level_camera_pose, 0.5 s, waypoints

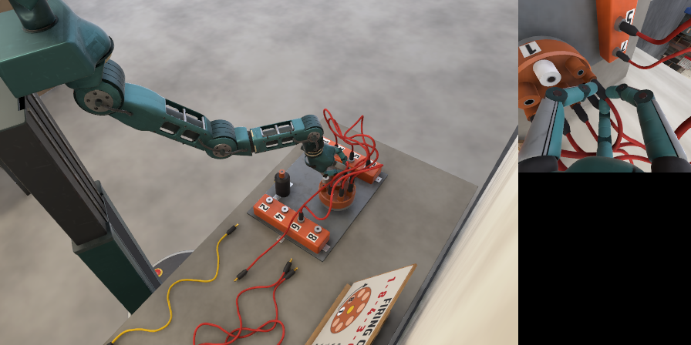R 207 1027 853, 73 68 11, 67 -74 12, 14, tips 0 -22 152, 9 5 149, -11 6 150. Base. Camera 1180, -6 77 64, 100 8 0
R552757463573568511567426512014t500500500i500500500m500500500 B500500500

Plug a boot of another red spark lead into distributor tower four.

R552759463572568512567427512000t500502501i482490488m518490488
